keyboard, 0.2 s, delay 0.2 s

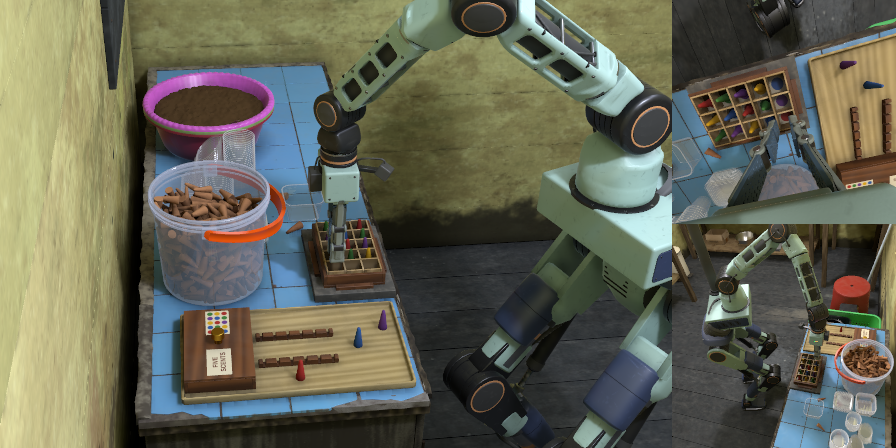R 29 1022 1500, 1 100 -1, 14 -1 -99, 20. Base. Camera 1109, 2 54 84, 100 -3 0

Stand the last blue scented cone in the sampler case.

> d9 s45
